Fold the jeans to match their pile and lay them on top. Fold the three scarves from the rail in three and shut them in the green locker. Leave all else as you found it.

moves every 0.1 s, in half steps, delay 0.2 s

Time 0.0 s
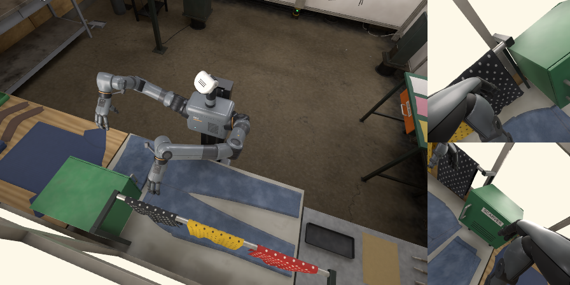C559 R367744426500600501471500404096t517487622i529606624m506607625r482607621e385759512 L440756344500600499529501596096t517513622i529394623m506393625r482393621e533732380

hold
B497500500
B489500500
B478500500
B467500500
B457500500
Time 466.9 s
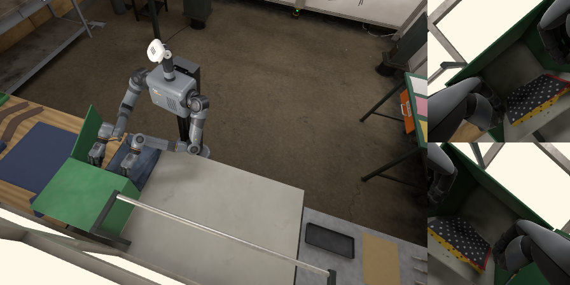C559 R342795381486587453474451417000t516543621i524553625m506552625r487552621e353807505 L386795368485587453527550583000t515458622i524448625m506448626r487449621e479806427

L500500500 B456500500
B468500500
B484500500
hold
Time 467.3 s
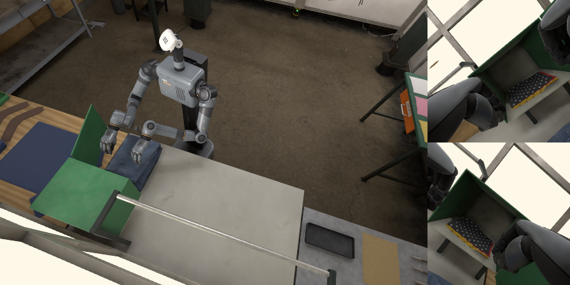C559 R354793404485586452474449418000t516543622i524553625m506552625r487552621e363807525 L397793390485586452526550582000t515458622i524448625m506448625r487449621e489806446

hold
hold
hold
Ri500498499
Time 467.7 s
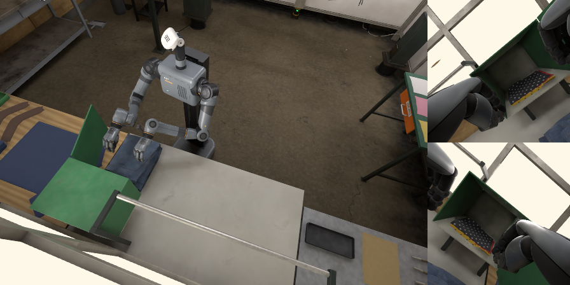C559 R355794406485587452474450418000t516543622i524553625m506552625r487552621e365807528 L398794392485587453527550583000t515458622i524448625m506448625r487449621e491806450

Rt500502500 Li500503499
Lt501499499
hold
Rt500501500 Lt501499500
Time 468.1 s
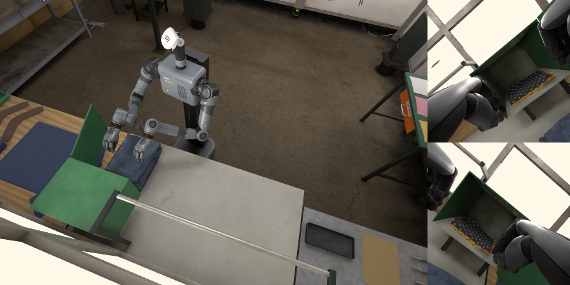C559 R355793406485586452474450418000t516543622i524553625m506552625r487552621e365807528 L399793392485587452527550582000t515458622i524448625m506448625r487449621e491806450

hold
R501488504 L510498501t500506503i501494502m500494502r499492503
R499474504 L522500497t500529504i503471504m500474504r497470505
R494458506 L538504494497500501500t498547501i504456501m500453502r496456503
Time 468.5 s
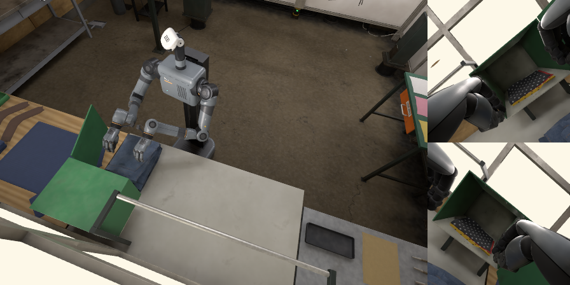C559 R355794406485587452474450418000t516544622i524554625m506552625r487552621e365807528 L398794392485587453527550583000t516458622i524448625m506449625r487449621e491806450

R489444509 L551504492t501547497i504456497m500453498r496457498
R485438512 L558504492497498501500i503470495r497472496
R485438514i500497500 L556502491497498501500m500485496r499486496
R480440515500498500500 L553504492497498501500t501505499r499493498
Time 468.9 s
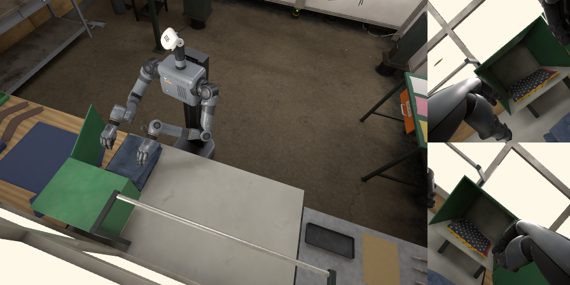C559 R354785407485586452474450418000t516544622i524554625m506552625r487552621e363804526 L406794390484586452526551582074t515498625i528409627m506408629r483408625e498808451

R476444515i500497499 L553504492r500497499e554500509
R473444517502496501500 L554504490498500499500
R472442516502494501500 L552506490496502501500
R467438517500494500500 L551506492
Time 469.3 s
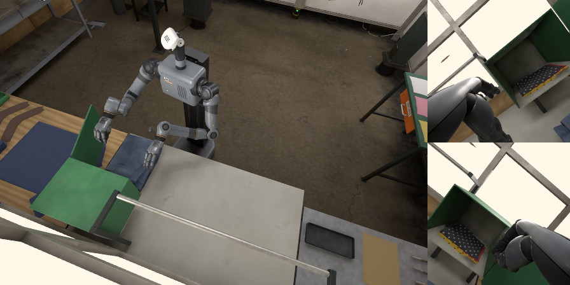C559 R349772410486586452474450417000t515543622i524553625m506552625r487552621e358800523 L418795389484585450525553581096t517513622i529396624m506393625r482393621e509809454

R462440519500494500500 L551504492497504501500
R459448522502494501500 L549504491
R455456521503492499500 L547506492498502499500
R453468522503492499500 L547506492498504499500
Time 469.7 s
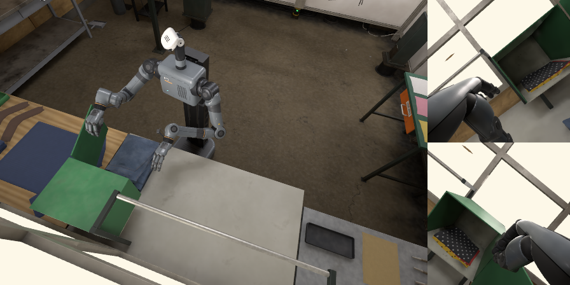C559 R342759414488587452478450416000t515543622i524553625m506552625r487552621e351793521 L430796387482584448527555579096t517513622i529396624m506393625r482393621e521809458

R450482524502492501500 L549506493497504501500
R443492525500492500500 L549506491e554484522
R436496529503492499500 L549506493497502501500e552482521
R433498531503492499500 L549506493498504499500e548484526
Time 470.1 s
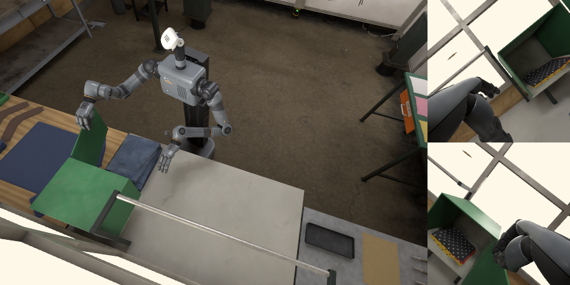C559 R332752419491588453484452414000t515543622i524553625m506552625r487552621e346787523 L440797385481583447529556578096t517513622i529396624m506393625r482393621e532807463

R434498529502490501500 L546506494500504500500
R441500525502490501500 L544506494500504500500
R453500522503492499500 L540504494
R465514518502494501500 L534504494499502502500
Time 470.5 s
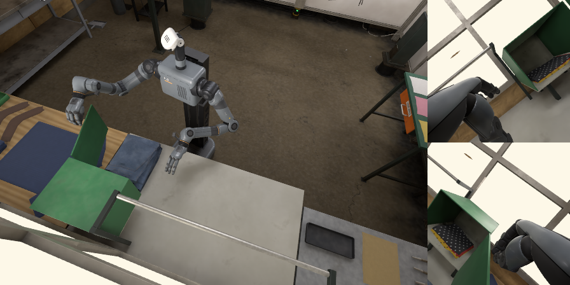C559 R318751426495588454490453412000t515543622i524553625m506552625r487552621e343785527 L451798383479582447531557576096t517513622i529396624m506393625r482393621e543803469

R474534515 L532504494499502502500
R482550511500498500500 L525502495500502500500
R487556508 L518500497
R492550506500498500500 L513502498
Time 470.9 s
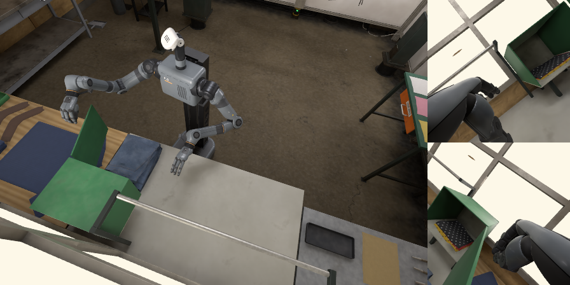C559 R310754430497589454494454411000t515543622i524553625m506552625r487552621e342784530 L458799382477582447532557575096t517513622i529396624m506393625r482393621e549800474

R497538503 L509502497498502499500
R500522500 L505500497
L504500499500500500500
R502502501
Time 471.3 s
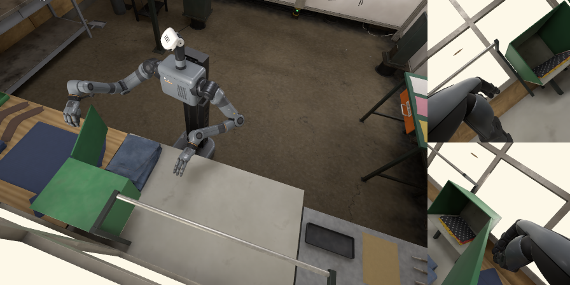C559 R308765431498589454495454411000t515543622i524553625m506552625r487552621e345789534 L461799382477582447533558575096t517513622i529396624m506393625r482393621e552798476

hold
hold
hold
hold
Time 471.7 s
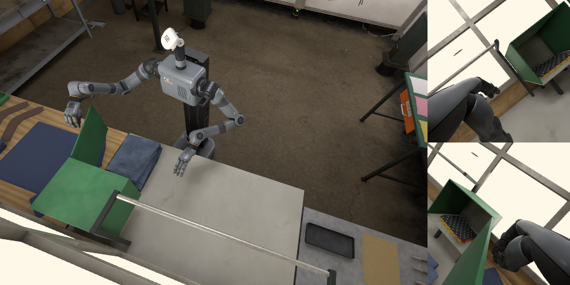C559 R308766431497589454495454411000t515543622i524553625m506552625r487552621e345790534 L462800381477582447533558575096t517513622i529396624m506393625r482393621e552798476

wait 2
R504498499
R511500497
R517500499
R518500502501502498500 L500500500
R522500503500504500500
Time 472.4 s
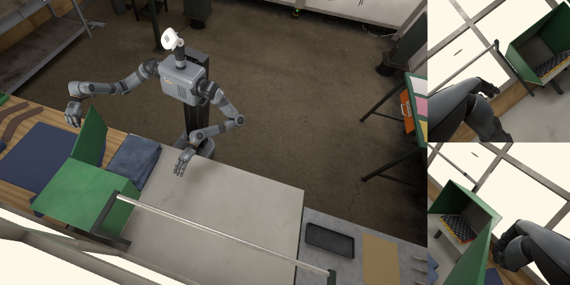C559 R308766431497589454495454411000t515543622i524553625m506552625r487552621e345790534 L462800381477582447533558575096t517513622i529396624m506393625r482393621e552798476

R526500504500504500500
R530500506500504500500
R537500504500504500500i500497499
R541500503500506500500
